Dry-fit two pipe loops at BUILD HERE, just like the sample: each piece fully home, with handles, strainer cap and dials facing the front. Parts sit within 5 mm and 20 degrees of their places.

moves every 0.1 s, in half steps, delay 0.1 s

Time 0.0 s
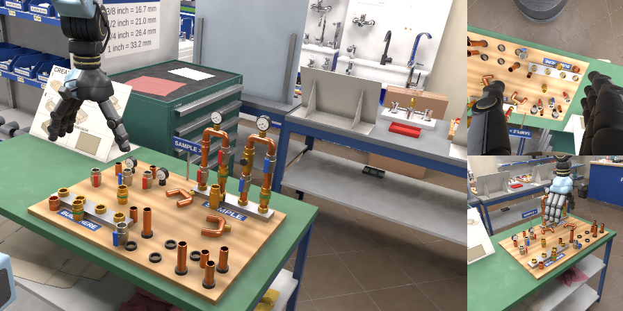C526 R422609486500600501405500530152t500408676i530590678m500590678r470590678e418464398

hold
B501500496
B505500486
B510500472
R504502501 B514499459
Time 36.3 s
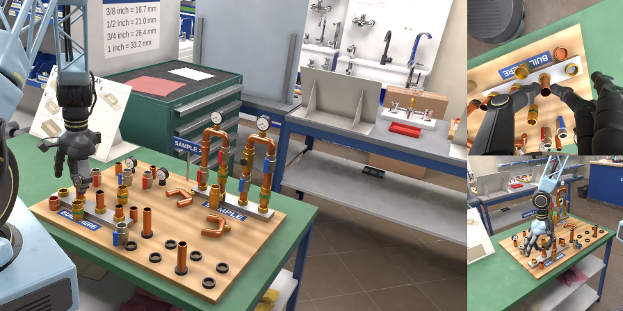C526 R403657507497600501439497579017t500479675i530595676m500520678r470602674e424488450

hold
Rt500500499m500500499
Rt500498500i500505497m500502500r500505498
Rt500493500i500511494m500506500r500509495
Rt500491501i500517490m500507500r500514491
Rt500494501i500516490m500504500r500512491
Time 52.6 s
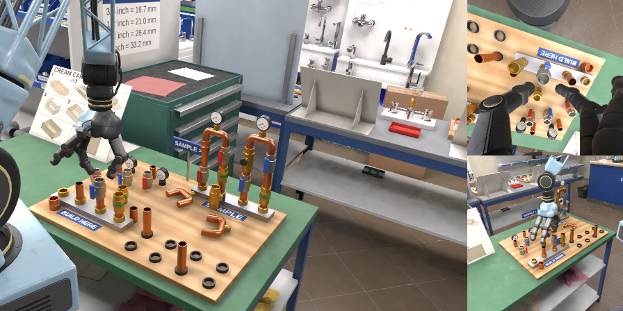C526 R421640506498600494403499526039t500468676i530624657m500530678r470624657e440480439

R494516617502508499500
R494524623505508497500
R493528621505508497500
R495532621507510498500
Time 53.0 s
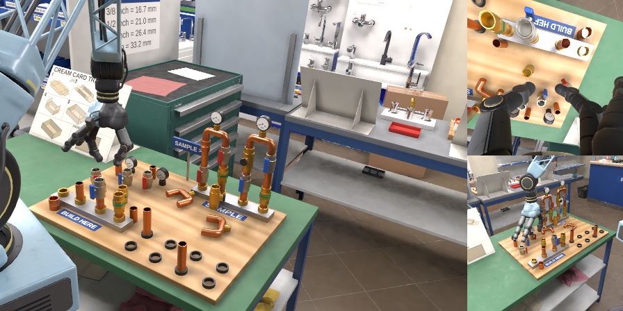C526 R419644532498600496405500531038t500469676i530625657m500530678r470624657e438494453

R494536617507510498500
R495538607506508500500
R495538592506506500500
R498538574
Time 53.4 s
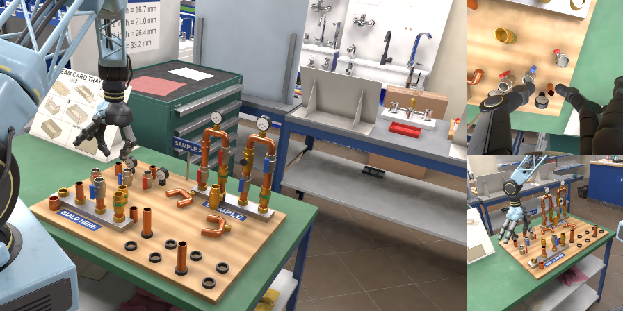C526 R418652555498600499407499538038t500469676i530625657m500530678r470624657e435511466

R496536551
R499532527
R501522511
R499510502502502499500
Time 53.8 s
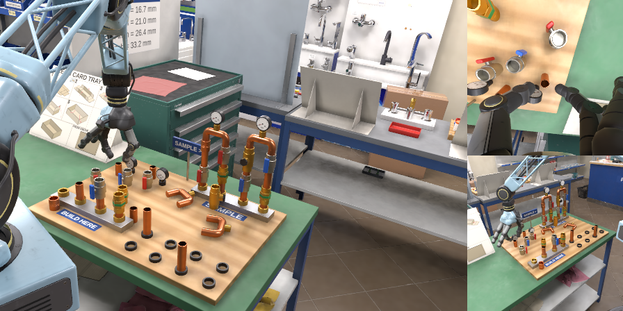C526 R417659562499600499407499538038t500469676i530625657m500530678r470624657e434520471

R500502500
hold
hold
R502512499t500503500m500496500
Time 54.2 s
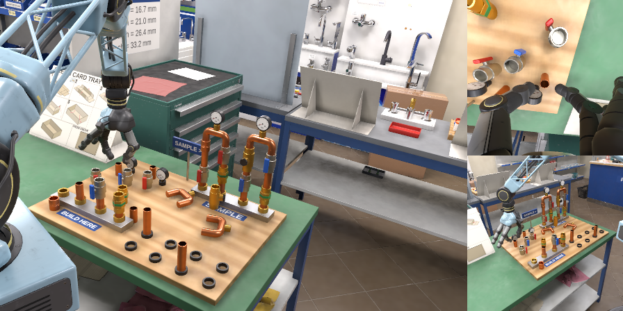C526 R418659562499600500408499539038t500469676i530625657m500530678r470624657e434520471

R503526497500498500500t500505499i500498502m500492498r500499501
R503532497t500501500i500500501m500498500r500500499
R502528499t500503499m500495499r500499500
R500520500502500501500t500500501m500501501r500501499
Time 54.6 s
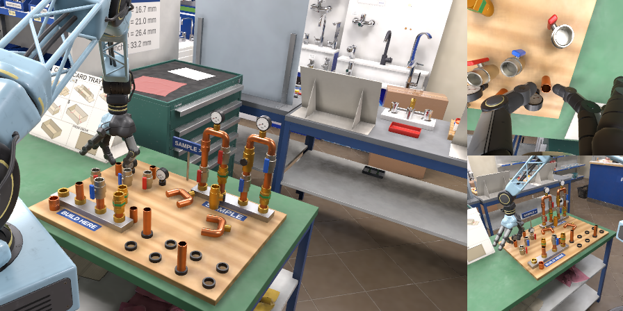C526 R418665562499600500407499538030t500471676i530625657m500525678r470623658e434523473

R500512500t500501500m500499500
R500506500t500504500i500501499m500497500
Rt500505500m500495500
hold
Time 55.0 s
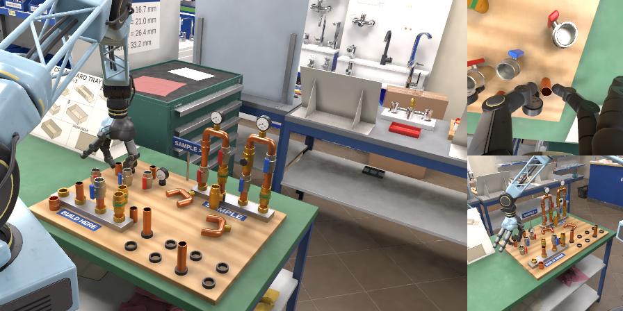C526 R418667562499600501407499538025t500474676i530623658m500522678r470625657e434524473

Rt500504500m500496500
Rt500505500m500495500
Rt500502500m500500501
Rt500509497i500499500m500484494r500497503
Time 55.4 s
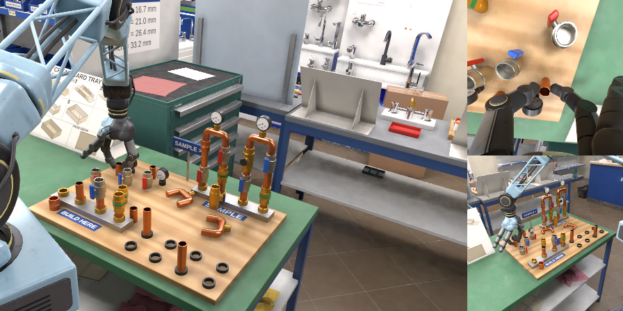C526 R418667562499600501407499538019t500478676i530623658m500520679r470625657e434524473

Rt500519491i500496503m500468484r500493506
Rt500527487i500493506m500458475r500493506
R501496498i500493505r500492506
R499478498t500527487i500495504m500458476r500492506
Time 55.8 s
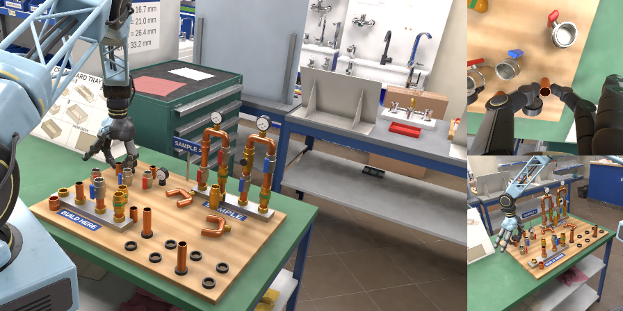C526 R418667562499600501407499538015t500480675i530614666m500518677r470618663e434524473

R496456493500498500500i500495503r500492506
R486434475500492500500i500494504r500492505
R471422454500486500500r500492505
R454430427500480500500i500494504r500492505
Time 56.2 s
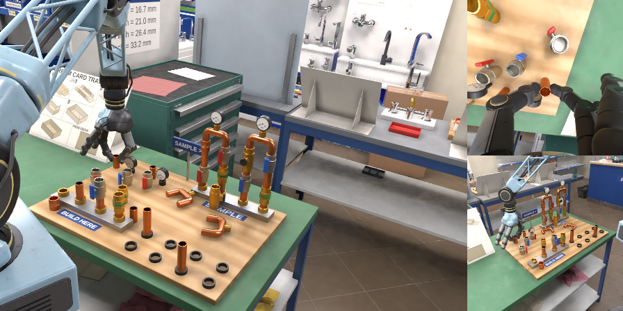C526 R415654557499600501405499533015t500480675i530608670m500518677r470608670e434513467

R439448406498474499500r500492505
R432470395498470499500t500526488r500492504
R432484394498468499500
R434500396498470501500
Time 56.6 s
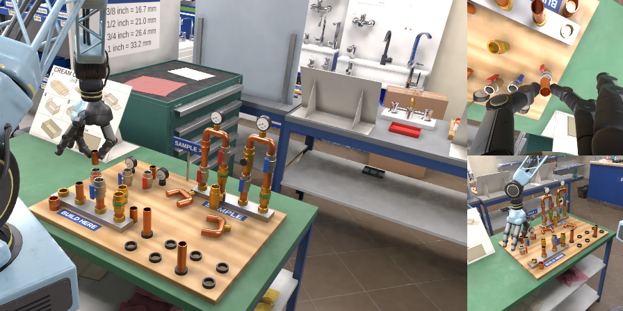C526 R401647535499600501401499511015t500480675i530603673m500518677r470598675e430496457

R437510405498476501500i500501499r500496502e470464475
R450518421498484501500
R459522439498490499500
R477528462i500498501
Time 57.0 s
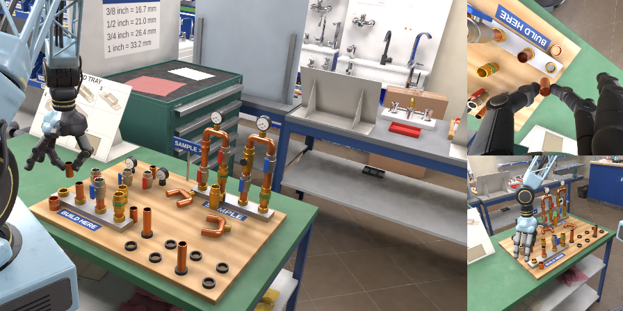C526 R390650518499600501400499498015t500480675i530604672m500518677r470595676e423490453

R488528482
R497518495i500496502
R501506498
hold
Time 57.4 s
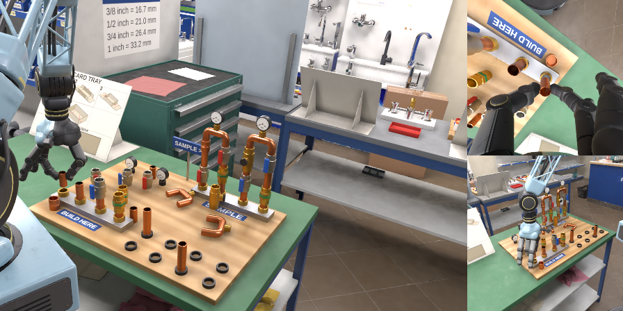C526 R389654516499600500400499498015t500480675i530600674m500518677r470595677e422492454

Ri500497501
R500500500
R498504499498500501500
R498508501i500497501
R499510502498500499500
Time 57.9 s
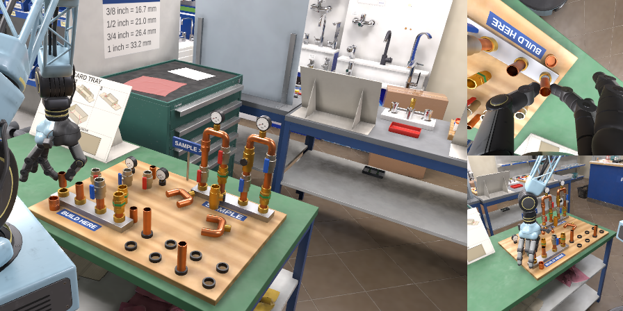C526 R388655516499600499400499497015t500480675i530597675m500518677r470594677e422493455

R498510501498500499500
R498510499
R500512500
R500510500
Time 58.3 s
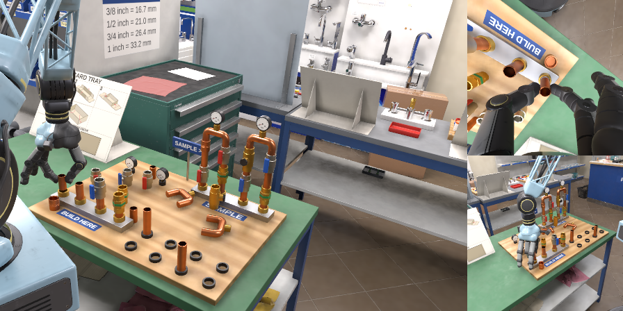C526 R388657516499600498400499498015t500480675i530595676m500518677r470594677e422495457

R500508500
R500508500
R500510500
R500510500
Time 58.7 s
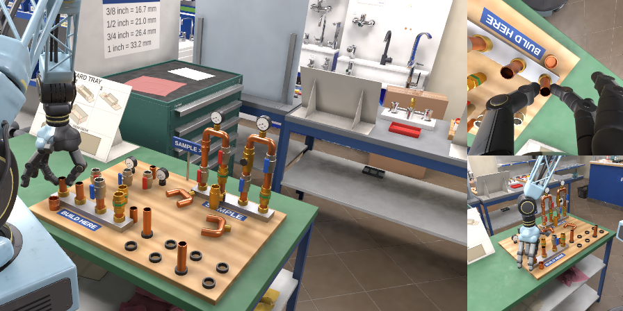C526 R388660516499600498400499498015t500480675i530595676m500518677r470594677e421496458

R501510498
R501510498
R501508498
R500506500
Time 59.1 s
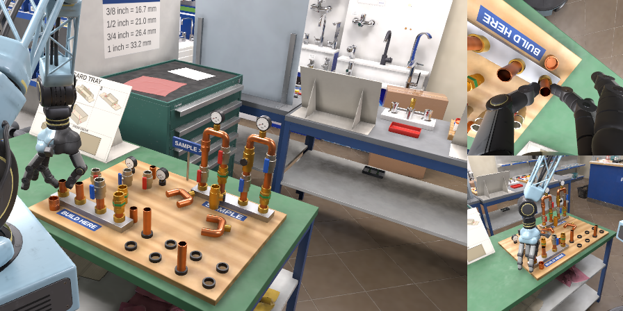C526 R388662516499600498400499498015t500480675i530595676m500518677r470594677e421498459

R500504500
hold
hold
Rt500520492m500467483
Rt500507498m500488496
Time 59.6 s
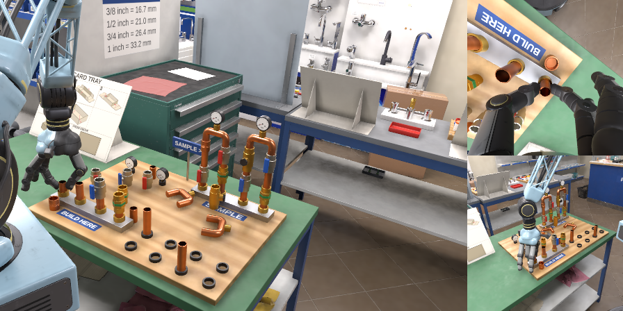C526 R388662516499600498400499498015t500480675i530595676m500518678r470594677e421498459

Rt500499500m500500501
Rm500501500
Rt500499499
Rm500500499
Rt500498499m500502499
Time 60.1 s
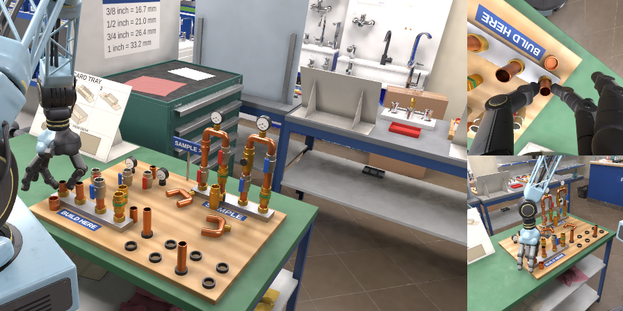C526 R388662516499600498400499498020t500477675i530595676m500520678r470594677e421498459

Rt500494500i500510495m500507499r500510495
Rt500492501i500517491m500508500r500517491
Rt500495501i500517490m500505500r500523486
R501498498t500496501i500516489m500503501r500519487
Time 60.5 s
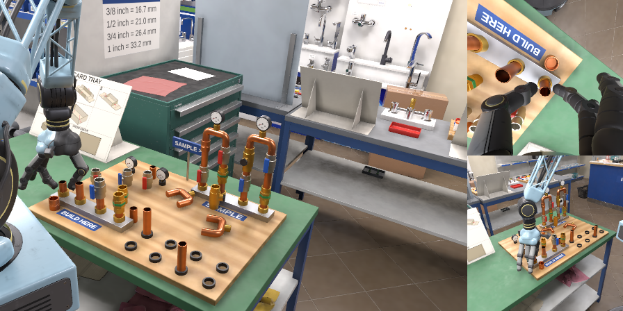C526 R388662516499600498400499498032t500471675i530609669m500527677r470610669e421498459

R500486500t500495501i500514490m500505501
R501472502t500494500i500511492m500506500r500507494
R507460510t500495500m500505500r500504496
R516454525500498500500i500502498r500503497
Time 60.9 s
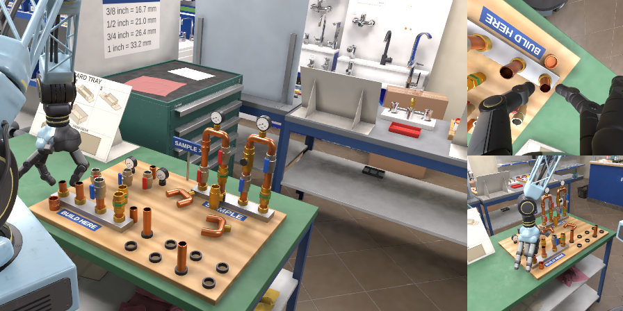C526 R388657517499600498400499497043t500466676i530624658m500532678r470622659e422495457

R533458553500496500500
R548470574500494500500i500502498
R554486582502494501500i500504496
R550496579502494501500
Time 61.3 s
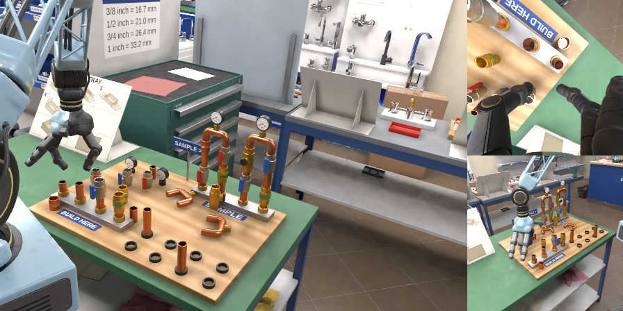C526 R397650531499600499400499493045t500465676i530622660m500533678r470624657e430498458

R542508566
R531518550502498499500
R519524528
R507524510
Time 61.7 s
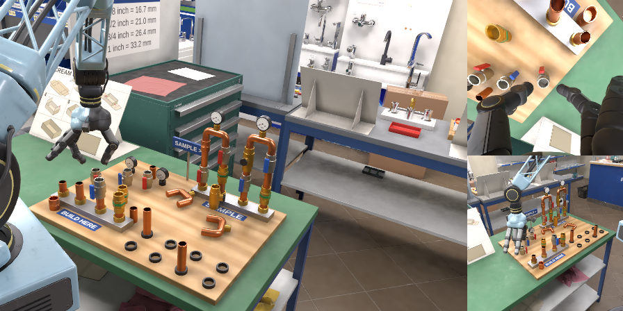C526 R404653542499600499400499491045t500465676i530622659m500533678r470624657e434505463

R501516502502500501500
hold
hold
hold
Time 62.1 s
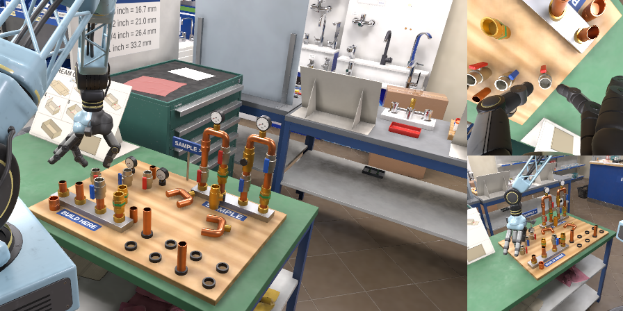C526 R404655543499600500400499491045t500465676i530622659m500533678r470624657e434507464

hold
R502514501t500501500i500503497m500498500
R502526501498502499500m500499500
R502532501t500506499i500501499m500490498r500498502
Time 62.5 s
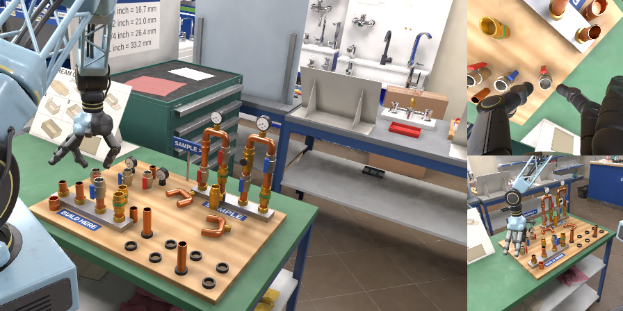C526 R404658543499600500400499492043t500465676i530621660m500532678r470624657e434509465

R499528502t500501500i500503497m500499500r500501499
R501520498t500502500m500497500r500501500
R501514498t500509498i500501499m500489497r500496503
Rt500500501i500504496m500500501r500500499
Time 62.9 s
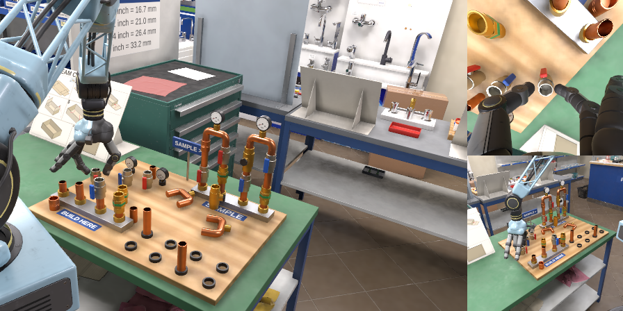C526 R404663543499600499400499492034t500469675i530620661m500526677r470624657e433512467

Rt500503501m500499501
Rt500503501m500505502
R502500501
Rt500505500
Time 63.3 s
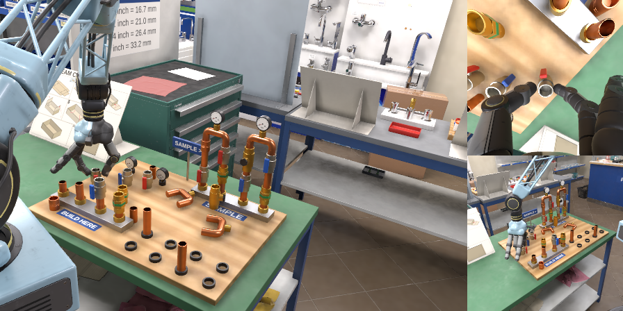C526 R404663543499600499400499492031t500473676i530620661m500527678r470619662e433512467

Rt500505500
Rt500505500
Rt500501500m500498500
Rt500504499i500503497m500491498r500504496
R498496499t500504498i500502498r500503497
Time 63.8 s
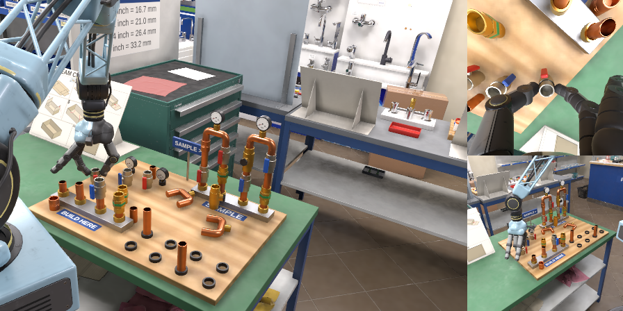C526 R405663543499600499400499492028t500477676i530620661m500528678r470619662e433512467

R497482495500502500500t500505498i500502498m500492498r500502498
R494464490500506500500t500506498i500502498
R485448473500520500500t500506498m500492498r500503497
R475438456500538500500t500507498i500502498m500491497r500503497
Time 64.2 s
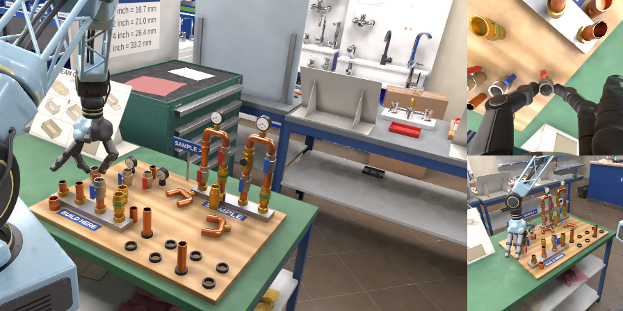C526 R404658541499600499400499496024t500477676i530617664m500525678r470616664e432506463

R466438443500554500500t500507498m500489497r500503498
R462442437500564500500t500508497i500503498m500488496
R458450434498566499500
R458456434498562499500t500510497i500503498m500486496r500502498
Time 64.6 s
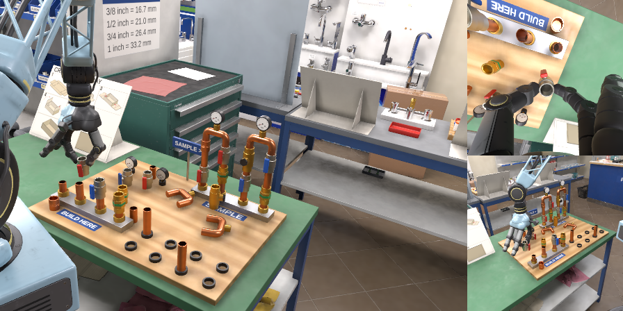C526 R396646529499600501407499537023t500478675i530616664m500525678r470617664e422490453

R464470438498548499500m500484495
R470484446498532499500
R481504465498514499500t500511496i500499501m500482494r500502499
R492518485500504500500t500513495m500481493
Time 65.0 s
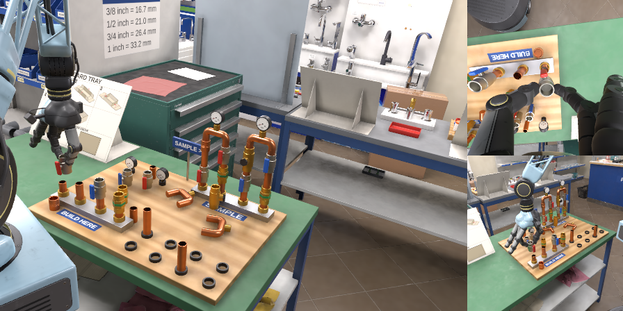C526 R389641516499600500424499565023t500478676i530617664m500524678r470614666e414483446

R499516496m500480493r500502498
Rt500514495i500499500m500479492
R498498499t500515495i500499501m500477492r500498502
Rt500515494m500476491r500495504
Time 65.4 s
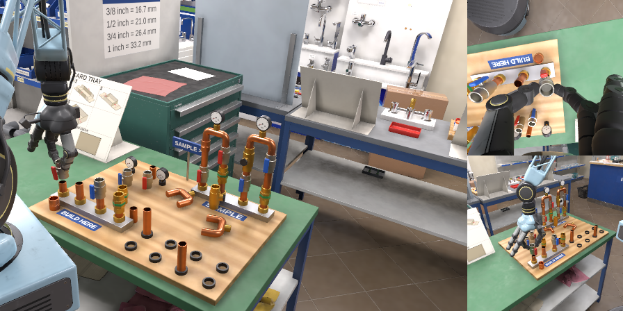C526 R388643515499600500424499565022t500479675i530615665m500524678r470616664e414484447

Rt500516494i500496503m500475490
Ri500498501m500474489r500498501
R502500501497502503500t500517493m500473489r500501499
R504504501493504509500t500518493i500502498m500472489r500501499
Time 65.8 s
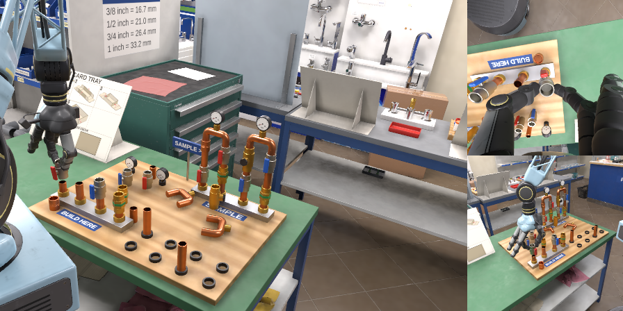C526 R388643515499600500424499565022t500479675i530610669m500524678r470611668e415484447

R506508502492504512500t500519492m500471488r500497502
R506510500492504512500i500504497m500470487r500496503
R504508501493502510500t500520491m500469486r500496503
R502508501m500468486r500497502
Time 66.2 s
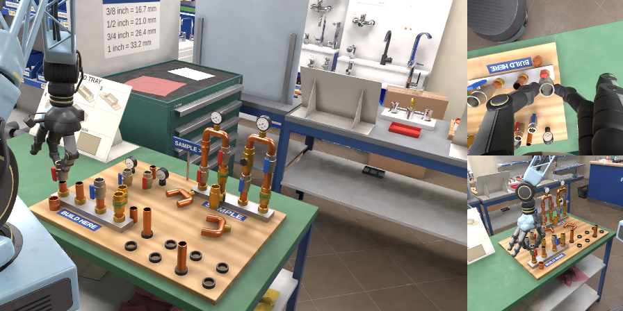C526 R389645516491599495426497567022t500479675i530608670m500524678r470610669e422488450

R501508498t500521491i500504497m500466485r500499500
R501508498
R500508500t500522490i500503498m500464483r500498501
R502510501t500523490m500463483r500495503
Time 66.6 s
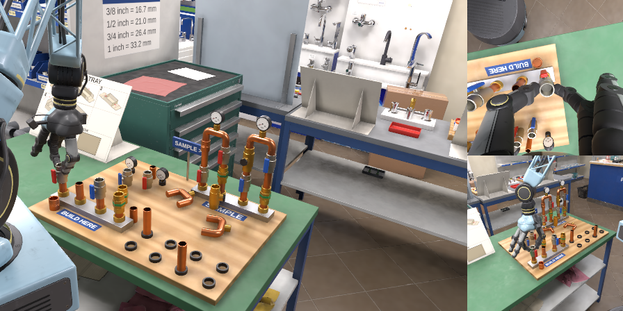C526 R389647516490599494426497567021t500480675i530608670m500524678r470607670e423489452

R501510498
R501508498t500524489i500502499m500462482r500495502
R500508500t500525488m500461480r500497502
R502508501m500460480r500496502
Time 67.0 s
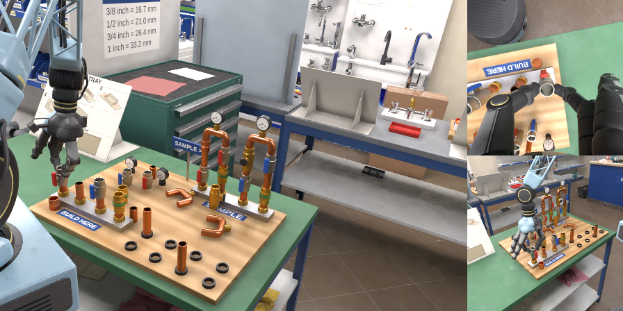C526 R389649516490599494426497567021t500480675i530609669m500524678r470601673e423491453

R502506501t500526487i500499500m500459479r500495502
R500504500t500527487i500499501m500458478r500497501
R500502500i500497502r500497501
Ri500495503r500498501
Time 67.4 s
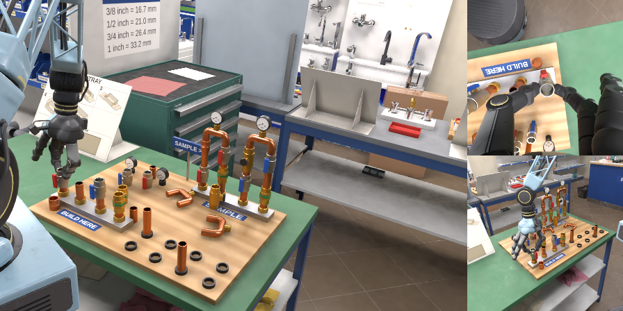C526 R389651516490599494426497567021t500480675i530609670m500524678r470597675e423491454

R501500498i500497501
hold
Ri500497501
Ri500494503r500499500
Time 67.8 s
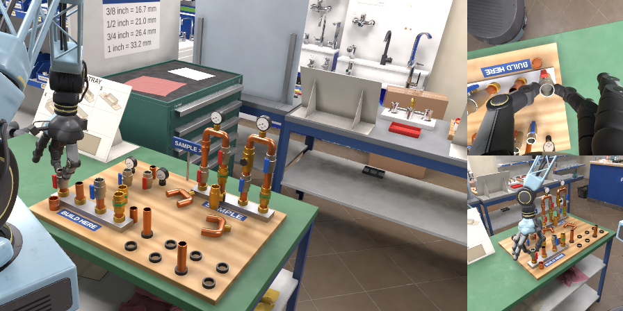C526 R389651516490599494426497567021t500480675i530605671m500524678r470595676e423491453

Rt500514495i500497502m500477492
R500500500t500499500i500502499m500499500r500501500
Rm500501500r500501500
hold
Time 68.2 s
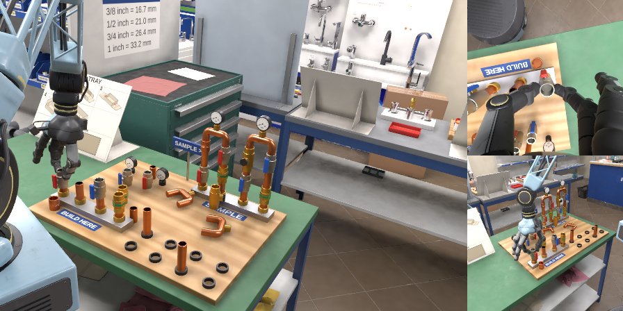C526 R389651516490599494426496567024t500478675i530602673m500525678r470595676e423491453

Rt500500499
Rt500499500m500500499
Rt500495500i500502499m500504500r500502499
Rt500490500i500511493m500507500r500515492
Rt500489500i500515490r500517491
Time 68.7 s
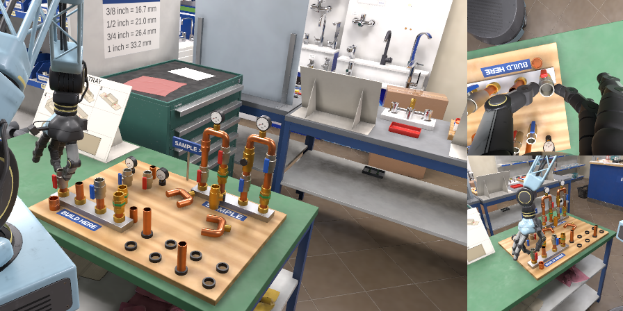C526 R389651516490599494426497567030t500475675i530605671m500528678r470596676e423491454

Rt500493500i500515489m500502500r500516490
R502490501i500511492m500501500r500513490
R504474501t500497500i500507494m500501500r500510492
R518464503r500510492
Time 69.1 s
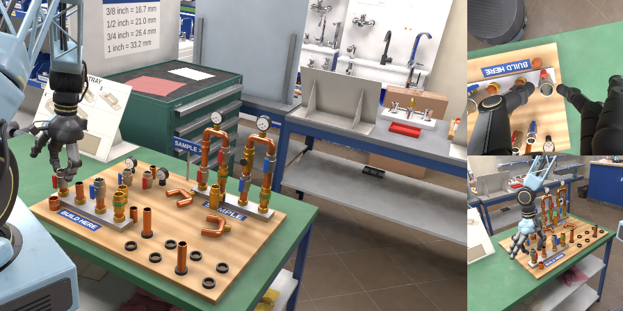C526 R389650516490599494426497567042t500467675i530622659m500533678r470616664e423490452

R543462504e515476477
R576476505503498497500i500503497r500504497e525482478
R606496507506494493500
R621512507507490491500m500499500
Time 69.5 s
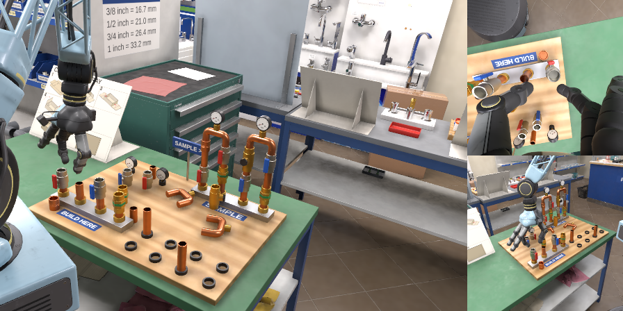C526 R401644517491600495425497566045t500465675i530622659m500534678r470625657e429486448

R621522507505490489500
R605530505505492491500
R584534505506496493500
R560536502504498495500
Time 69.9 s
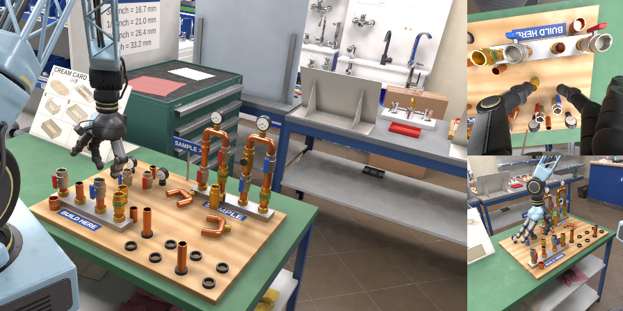C526 R425649519497600499421498561045t500465675i530622659m500533678r470624658e438489449

R531534500
R510524501
R502512501
hold
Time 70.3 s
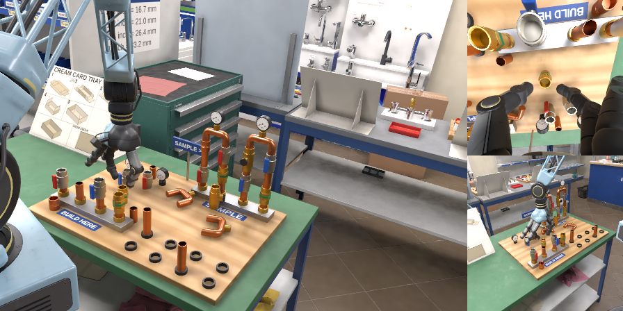C526 R432655519499600500421499561045t500465675i530622659m500533678r470624658e439492452

hold
hold
R501500498500494500500
R501502498500488500500
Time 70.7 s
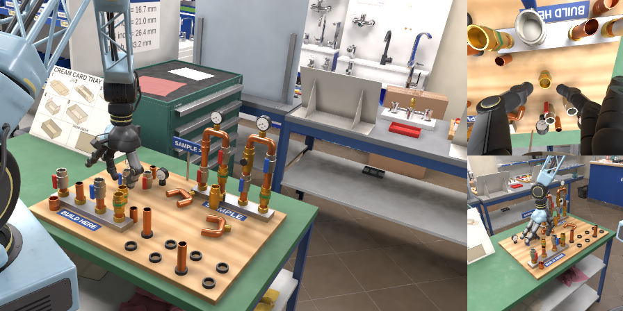C526 R431655519499600500420499560045t500465675i530622659m500533678r470624658e439492452

R501506498500488500500
R500510500500490500500t500501500i500503498m500499500
R500518500500494500500t500500501m500500501
R500522500500496500500t500506499i500501499m500491498r500499500
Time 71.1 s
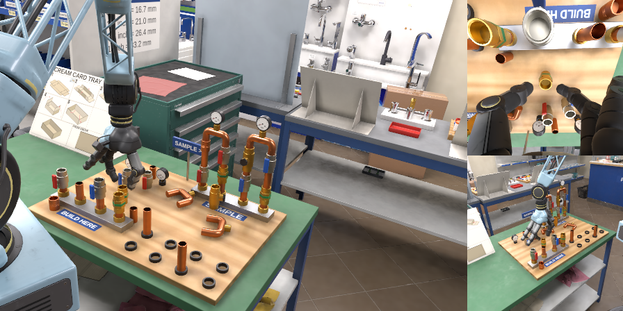C526 R432657519499600500415499553044t500465675i530623658m500532678r470624658e440494453

R501524498t500501500i500501499m500499500r500501499
R501524498m500499500
R500518500t500508498i500497503m500489497r500502499
R500510500t500500501i500501500m500499500r500503497
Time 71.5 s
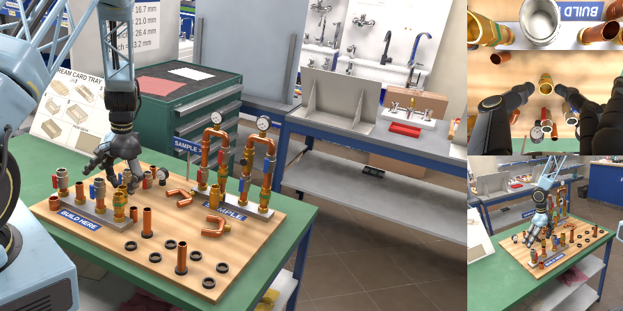C526 R432662519499600500415500552039t500467675i530624657m500530678r470622659e441497455

Rt500503501m500497501
Rt500502501m500504502
Rt500504501
R500500500t500505500m500502500
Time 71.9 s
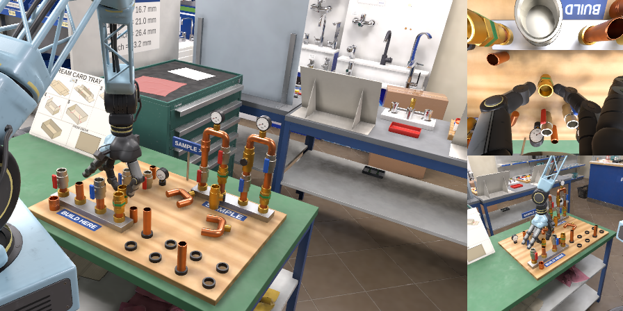C526 R432663519499600500415499552032t500471676i530624658m500526678r470624657e440497455

Rt500505500
Rt500506500
Rt500505500
Rt500504498m500492498r500499501
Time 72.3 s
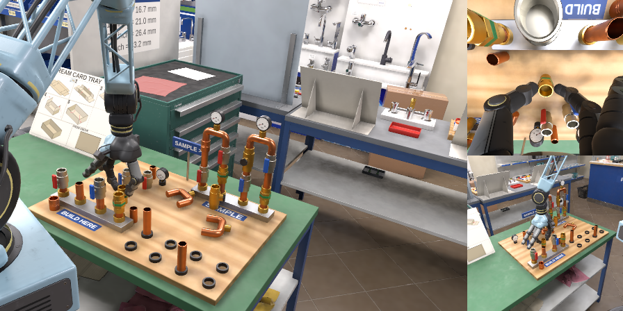C526 R432663519499600500415499552029t500476676i530624658m500528678r470624657e440497456

Rt500513494i500497502m500477492r500494505
Rt500522489i500494505m500463483r500493506
Rt500527487i500491507m500459480r500492506
R500496500i500493505m500459480r500492506
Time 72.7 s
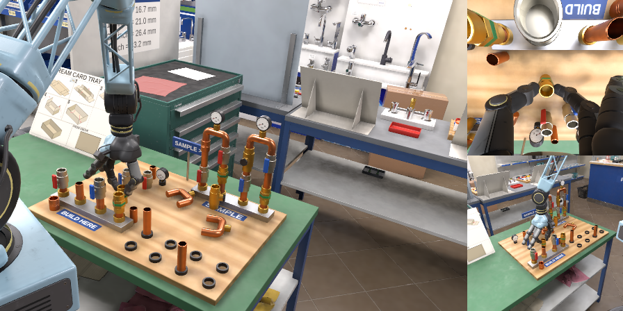C526 R432663519499600500415499552022t500479675i530617664m500524677r470619662e440498456

R499482498t500526488i500495504r500492506
R491464495t500522491i500497502m500466485r500492505
R474444489t500516494i500498501m500474490r500492505
R457432484t500513496m500480493r500492505
